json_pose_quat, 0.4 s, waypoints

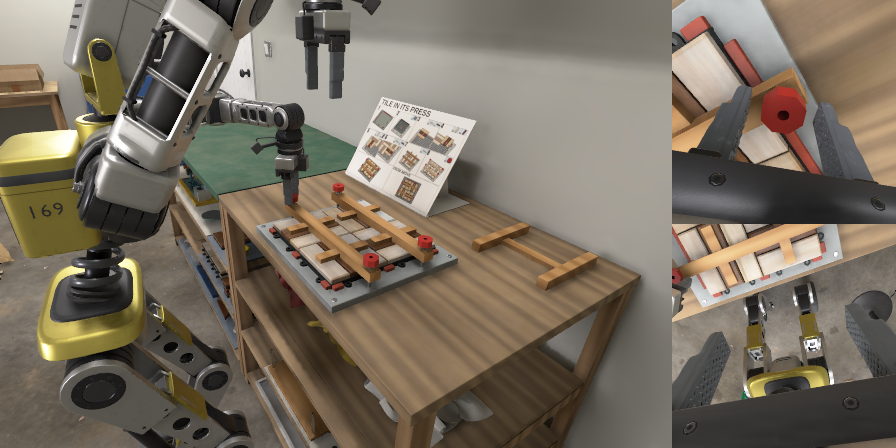R 394 -87 1253, 0 0 -100, 0 -100 0, 92. L 410 158 939, 0 0 -100, 58 81 0, 50. Base. Camera 93 -768 1364, 39 80 -46, 90 -43 2
{"right": {"position": [0.394, -0.087, 1.253], "rotation": [0.000, 1.000, 0.002, 0.001], "gripper": 0.092}, "left": {"position": [0.410, 0.158, 0.939], "rotation": [0.000, -0.305, -0.952, -0.001], "gripper": 0.050}, "base": [0.000, 0.000, 0.000]}

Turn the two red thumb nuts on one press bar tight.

{"right": {"position": [0.398, -0.093, 1.214], "rotation": [0.000, 1.000, 0.015, 0.000], "gripper": 0.050}, "left": {"position": [0.410, 0.157, 0.939], "rotation": [0.000, 0.067, -0.998, -0.001], "gripper": 0.051}}
